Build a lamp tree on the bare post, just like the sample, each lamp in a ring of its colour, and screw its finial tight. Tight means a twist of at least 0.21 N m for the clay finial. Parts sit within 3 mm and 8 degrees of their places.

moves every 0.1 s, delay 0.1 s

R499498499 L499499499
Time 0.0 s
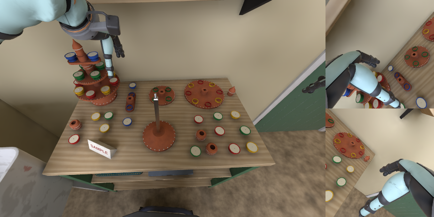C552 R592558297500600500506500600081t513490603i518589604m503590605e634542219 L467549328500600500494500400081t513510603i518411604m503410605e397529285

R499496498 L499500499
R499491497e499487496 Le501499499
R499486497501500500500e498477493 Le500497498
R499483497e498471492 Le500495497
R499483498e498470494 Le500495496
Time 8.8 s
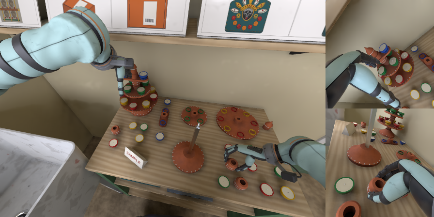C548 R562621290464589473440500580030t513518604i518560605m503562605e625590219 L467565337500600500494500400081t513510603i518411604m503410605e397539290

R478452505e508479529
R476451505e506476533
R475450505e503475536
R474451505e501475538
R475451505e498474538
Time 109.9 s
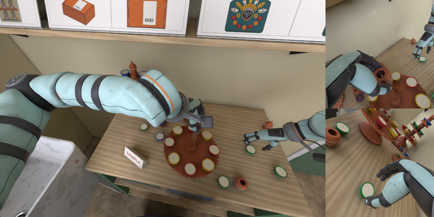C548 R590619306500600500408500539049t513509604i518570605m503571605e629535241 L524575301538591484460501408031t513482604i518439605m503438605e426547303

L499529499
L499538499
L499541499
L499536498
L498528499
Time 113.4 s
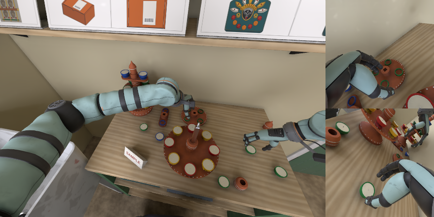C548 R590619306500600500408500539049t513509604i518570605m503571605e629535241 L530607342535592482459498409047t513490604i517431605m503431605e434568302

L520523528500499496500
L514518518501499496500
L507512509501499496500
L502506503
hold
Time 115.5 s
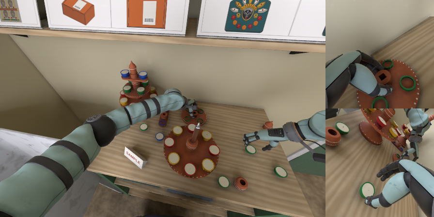C548 R590619306500600500408500539049t513509604i518570605m503571605e629535241 L539627356542589482461500408032t513483604i518439606m503438605e452578298

Lt500501500i500505500m500504500
Li500505500
Li500499500m500505500
Lt500493499i500503499m500500499
Lt501485497i499507498m500501499
Lt502479495i499512497m500504498
L499497498m500505498
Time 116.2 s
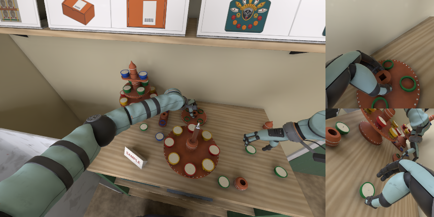C548 R590619306500600500408500539049t513509604i518570605m503571605e629535241 L539627355542589482461500408029t513482604i518441605m503440605e452578298

L498488496i500513496m500506498
L497477493
L495465488i500513497
L494456483
L493452479e481478508
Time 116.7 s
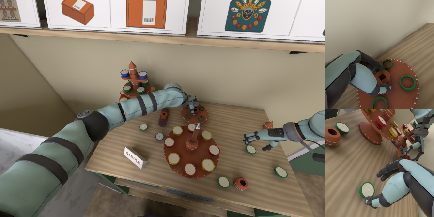C548 R590619306500600500408500539049t513509604i518570605m503571605e629535240 L538616352542589483461500408027t512481604i518442605m503441605e447575300

L493452476e482476508
L492452475499500500500
L492452475
L492452474
L492454472500500500500
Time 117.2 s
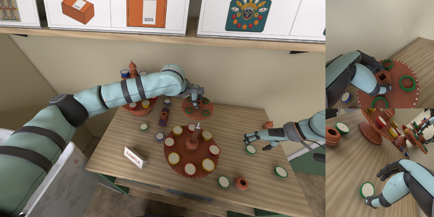C548 R590619306500600500408500539049t513509604i518570605m503571605e629535240 L534591339542589483461500408027t512481604i519442605m503441605e436562303

L491454471
L491455471499500501500
L490457468
L489460465499500500500
L488468461
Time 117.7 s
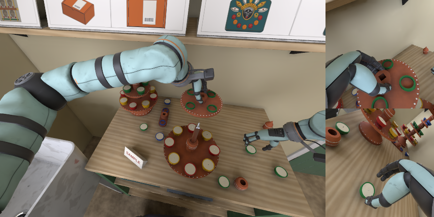C548 R590619306500600500408500539049t513509604i518570605m503571605e629535240 L530568323542589483462500408027t512481604i519442605m503441605e430547304

L487478457500499500500
L487492458
L489503463
L493507475
L496506488
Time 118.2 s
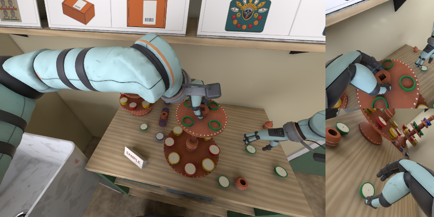C548 R590619306500600500408500539049t513509604i518570605m503571605e630535241 L524563303543589484463501407027t512481604i519442605m503441605e424537302

L498502495
L499499498499500500500
hold
hold
L499504499500499501500
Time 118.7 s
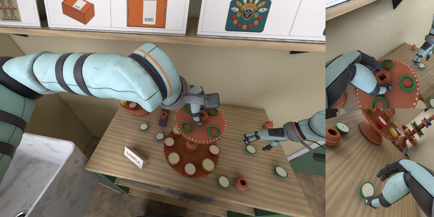C548 R590619306500600500408500539049t513509604i518570605m503571605e629535241 L524564301542589483463500407027t512481604i519442605m503441605e424537302

L500510499500499502500
L500511499
L499510499
L498509498
L498508498
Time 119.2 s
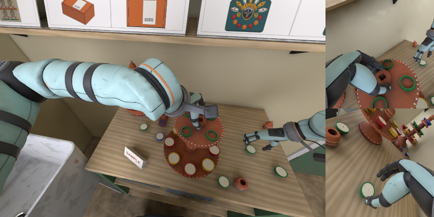C548 R590619306500600500408500539049t513509604i518570605m503571605e629535241 L524570301541590483464499407027t512481604i519442605m503441605e425540303

L499508499
L499508499
L499504499
Lt503481495i498513496m501506499
hold
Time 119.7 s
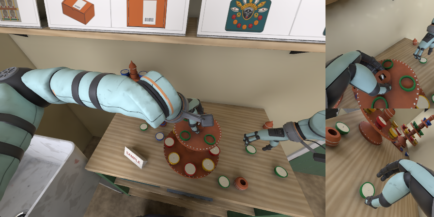C548 R590619306500600500408500539049t513509604i518570605m503571605e629535241 L524575301541590483464499407027t512481604i519442605m503441605e425543303

hold
L499513498500499500500
L499529498
L498533499
L498530499
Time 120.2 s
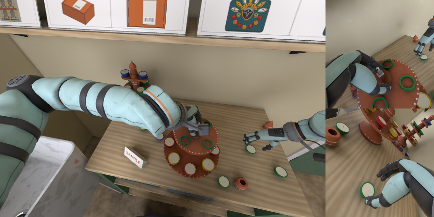C548 R590619306500600500408500539049t513509604i518570605m503571605e629535241 L524583301541590484465499406027t513481604i517441605m503441605e425548303

L499522498
L499514498
L498506498
hold
hold
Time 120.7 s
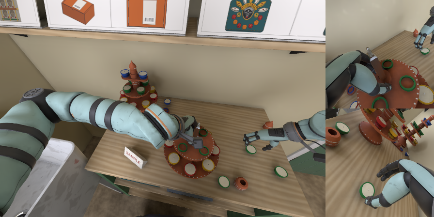C548 R590619306500600500408500539049t513509604i518570605m503571605e629535240 L524593301541590484465499406028t513481604i517441605m503441605e425557303

L499499499t502486497i500510498m500504499
Lt501495499i500503499m500501499
Lt500501500i500499500m500499500
Lt500501500i500499500m500499500
Lt500502500i500499500m500498500
Lt500502500i500498500m500498500
Lt500505500i500494500m500495500
Lt500505500i500494500m500495500
hold
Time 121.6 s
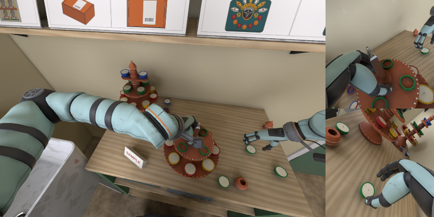C548 R590619306500600500408500539049t513509604i518570605m503571605e629535241 L524593301541590484465499406035t513485605i517437605m503437605e425557303

hold
L499498499
L499496499
L497493500
L489490504501501501500
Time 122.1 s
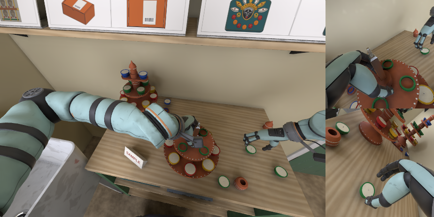C548 R590619306500600500408500539049t513509604i518570605m503571605e629535241 L524592301541590484465499406043t513489604i517433605m503433605e425557303

L480488509502503503500
L470488516502506505500
L462491523503509507500
L460497526504510509500
L461503527505511510500
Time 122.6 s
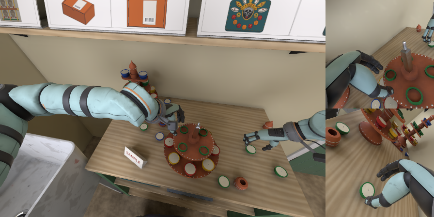C548 R590619306500600500408500539049t513509604i518570605m503571605e629535241 L511588309533593484457500410043t513489604i517433605m503433605e412551299

L462508527506512510500
L463514526506512509500
L465520525507511508500
L467524523507511508500
L470530521506510507500
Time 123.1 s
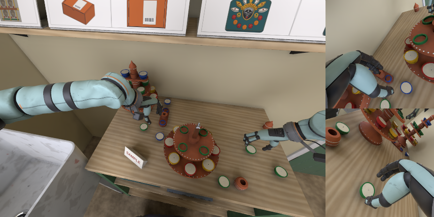C548 R590619306500600500408500539049t513509604i518570605m503571605e630535241 L489596325512599491437500423043t513489604i517433605m503433605e398552291

L474534518505508506500
L478535515505506505500
L482534511504505504500
L488528507503504503500
L493519504503503502500
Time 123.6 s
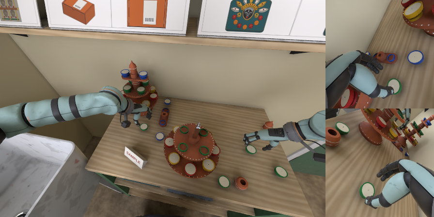C548 R590619306500600500408500539049t513509604i518570605m503571605e630535241 L477613334502600497427500431043t513489604i517433605m503433605e393561287

L497509501
L499502499
hold
hold
R500509499t500501500
R500519499i500499500m500499500
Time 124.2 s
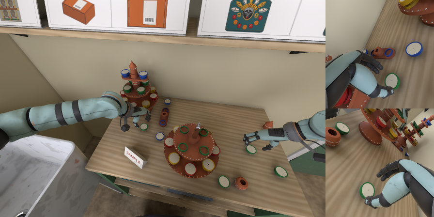C548 R590619306500600500408500539049t513509604i518570605m503571605e630535241 L475619335500600500426500433043t513489604i517433605m503433605e393564286

R500519499
R500513499
R499506499m500499500
hold
hold
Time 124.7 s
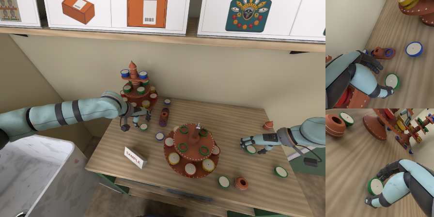C548 R590628306500600500408500539048t513509604i518569605m503570605e629539244 L475619335500600500426500433043t513489604i517433605m503433605e393564286

Rt500503500i500498500m500498500
Rt500509500i500492500m500492500
Rt500502500i500499500m500499500
Rt500506500i500497500m500498500
Rt500503500i500496500m500496500
Rt500504500m500495500
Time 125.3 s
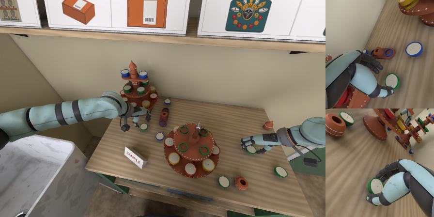C548 R590628306500600500408500539039t513514604i518566606m503566605e629539244 L475619335500600500426500433043t513489604i517433605m503433605e393564286

Rt500504500i500495500m500495500
Rt500503500i500498500m500500499
Rt500507499i500496499m500499499
Rt501512497i500494498m500498499
R499497499i500493498
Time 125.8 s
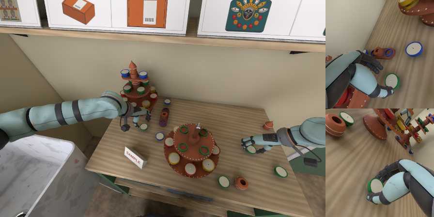C548 R590628306500600500408500539033t513516605i518562606m503563605e629539244 L475619335500600500426500433043t513489604i517433605m503433605e393564286

R497488499t501512498i500492499m500495500
R494477499m500495499
R488466499
R482458500e498483494
R477455500
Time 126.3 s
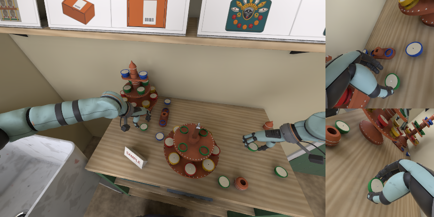C548 R588619306500600500408500539031t513518604i518561606m503562605e630535241 L475619335500600500426500433043t513489604i517433605m503433605e393564286

R472456500
R467459500
R462463500
R458468500
R454473500
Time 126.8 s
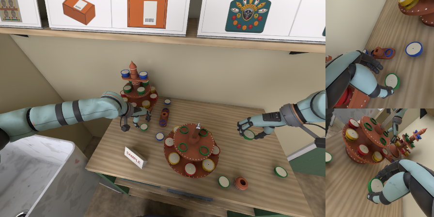C548 R572597307501600500408501539031t513517604i518561606m503562605e628529240 L475619336500600500426500433043t513489604i517433605m503433605e393564286

R451479500
R450484500e484489532
R450489500
R452493499
R464497499
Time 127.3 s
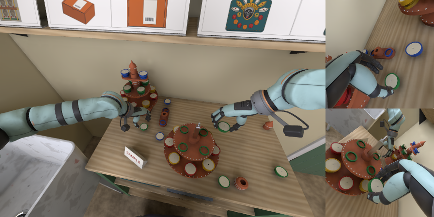C548 R548587307501600500408501539031t513517604i518561606m503562605e621523255 L475619335500600500426500433043t513489604i517433605m503433605e393564286

R477500499
R489502499
R496502499
R499501499
hold
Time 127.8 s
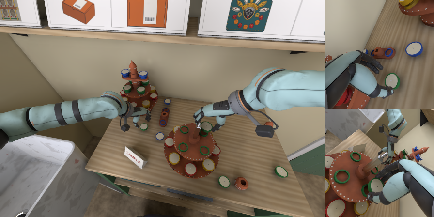C548 R534587307500600500408500539031t513517604i518561606m503562605e615521263 L475619335500600500426500433043t513489604i517433605m503433605e393564286

hold
hold
R500503498
R500507498
R500507499
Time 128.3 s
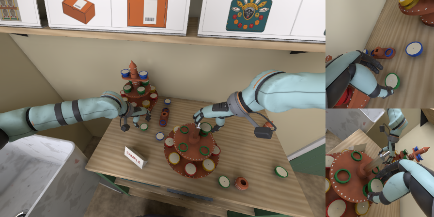C548 R534588307500600500408500539031t513517604i518561606m503562605e615522263 L475619335500600500426500433043t513489604i517433605m503433605e393564286

R500505499
R500504499
R500503498
R500501498
hold
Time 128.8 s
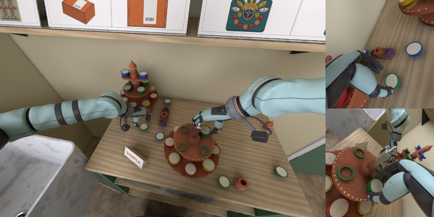C548 R534591307500600500408500539031t513517604i518561606m503562605e615523264 L475619335500600500426500433043t513489604i517433605m503433605e393564286

R499499499
hold
Rt501509499i499494499m501497500
Rt500503500i500498500m500499500
Rt500499500i500501500m500501500
Rt500499500i500501500m500501500
Rt500498500i500502500m500502500
Rt500498500i500503500m500503500
Rt500495500i500506500m500506500
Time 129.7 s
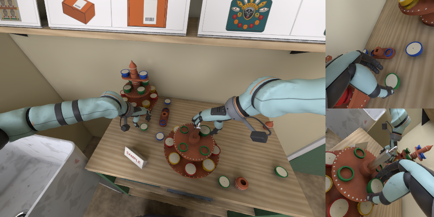C548 R534592307500600500408500539035t513515605i518563606m503564605e615523265 L475619335500600500426500433043t513489604i517433605m503433605e393564286

Rt500494500i500507500m500506500
Rm500504500
hold
R501497499500501500500
R503489499500502501500
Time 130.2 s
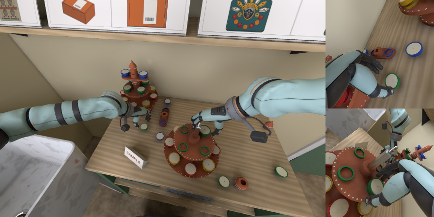C548 R534592307500600500408500539048t513509605i518570606m503570605e615523265 L475619335500600500426500433043t513489604i517433605m503433605e393564286

R506481498500504501500
R511482496501505501500
R517488494501504501500
R529497490500504501500
R540506487500505500500e519506464
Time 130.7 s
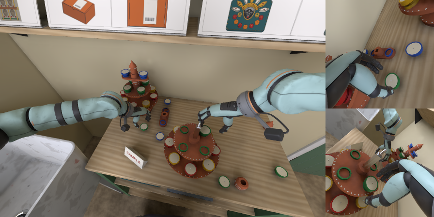C548 R539585306498600501411498545049t513509605i518570606m503570605e620522257 L475619335500600500426500433043t513489604i517433605m503433605e393564286

R545512485500505500500
R546516484499505499500
R545520484499504499500
R544521485499504499500
R544522486499505499500
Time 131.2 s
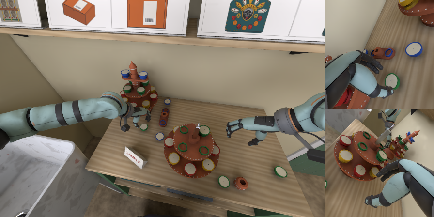C548 R560592299498600501415498553049t513509605i518570606m503570605e629527235 L475619336500600500426500433043t513489604i517433605m503433605e393564286

R544522485500505499500
R544523485500505498500
R543523486499505498500
R543523486499505499500
R542523486500505499500e500504486
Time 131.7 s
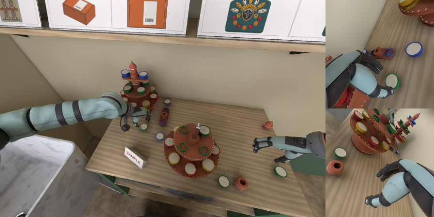C548 R587606291499600500421499561049t513509605i518570606m503570605e630529218 L475619336500600500426500433043t513489604i517433605m503433605e393564286

R539522487500505499500
R532518489500504499500
R522514492500504499500
R512509495500503499500
R505503497
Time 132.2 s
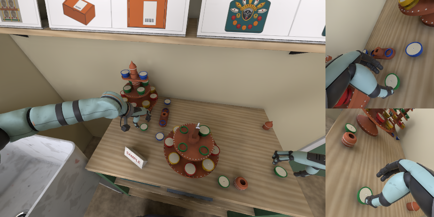C548 R605617285499600500426499567049t513509605i518570606m503570605e630530213 L475619336500600500426500433043t513489604i517433605m503433605e393564286

hold
hold
hold
R498509500t500501500i499499500m500499500
R498519500
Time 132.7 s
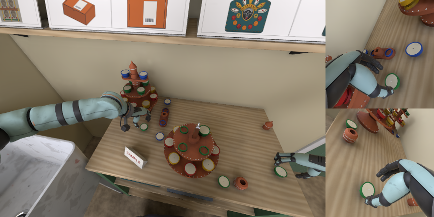C548 R608620285500600500427500569049t513509605i518570606m503570605e630530213 L475619336500600500426500433043t513489604i517433605m503433605e393564286

R499518500
R500513499
R499506498
hold
R499498499
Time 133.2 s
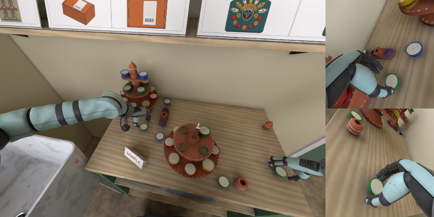C548 R608628284500600500427500569047t513510605i517570606m503569605e631531220 L475619336500600500426500433043t513489604i517433605m503433605e393564286

hold
Rt500502500i500498500m500497500
Rt500508500i500493500m500491500
Rt500504500i500495500m500495500
Rt500505499i500497499
Rt500501500i500496500m500498500
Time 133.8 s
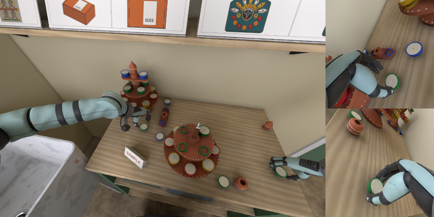C548 R608628285500600500427500569037t513515605i517565606m503563605e631531220 L475619336500600500426500433043t513489604i517433605m503433605e393564286

Rt500504500i500494500m500495500
Rt500499500i500498500m500498500
Rt500505499i500499499
Rt501510498i500497499m500499499
Rt501513498i500495499m500497499
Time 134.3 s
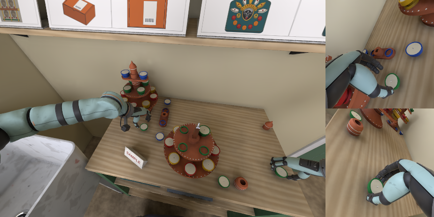C548 R608628285500600500427500569034t513515605i517562605m503562606e631531220 L475619336500600500426500433043t513489604i517433605m503433605e393564286

R498497499i500494499
R495490500500499500500t500511498i500492499m500494499
R490481501500498500500
R480473503500497500500
R470468505500495500500
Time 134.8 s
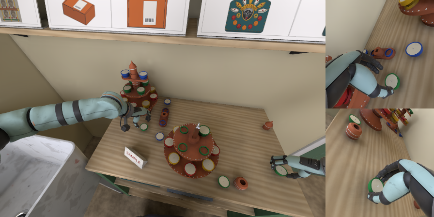C548 R606624285500600500426500568031t513518604i518561605m503562606e631531218 L475619336500600500426500433043t513489604i517433605m503433605e393564286

R464466506500495500500
R461465507500495500500
R461464507500495500500
R461464507500495501500
R460466506500494501500
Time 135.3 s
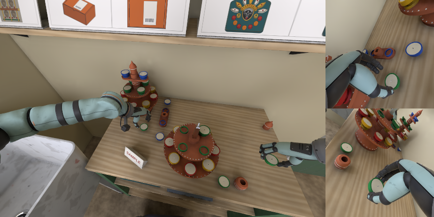C548 R587606289501600500420501560031t513517604i518561605m503562606e630529216 L475619336500600500426500433043t513489604i517433605m503433605e393564286

R459467506500494501500
R459467505500495501500
R458468504500495501500
R457469503500494501500
R457470502500494500500
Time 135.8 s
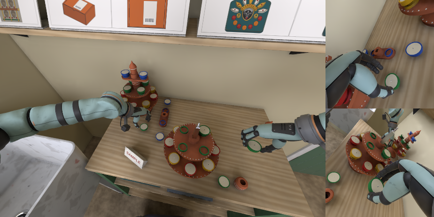C548 R565588292501600500414501552031t513517604i518561605m503562606e630527227 L475619336500600500426500433043t513489604i517433605m503433605e393564286

R455472499500494500500
R454474497500494501500e486486538
R453478495500495501500
R452483494500497501500
R453494496
